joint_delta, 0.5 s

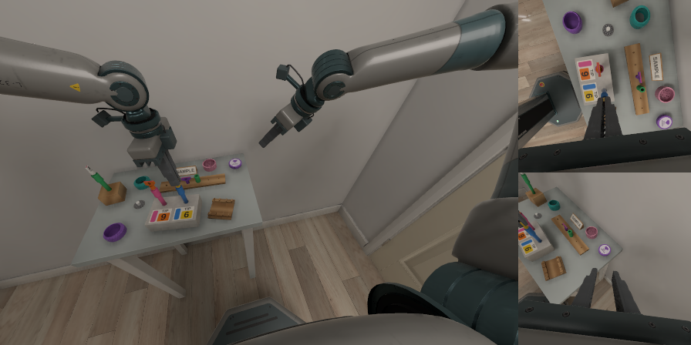R joints 129 49 -123 128 87 -46 41, 575 -155 202, 43 36 -82, 64 -76 0, 32. L joints 125 31 -120 118 -67 68 -23, 510 138 154, 1 0 -100, 99 -12 1, 3. Torso joints 622. Base. Camera 130 -20 529, 68 -16 -72, -24 -97 0

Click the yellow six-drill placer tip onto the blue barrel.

R502501501502501499501500 L501502502502504504500523 B500500500
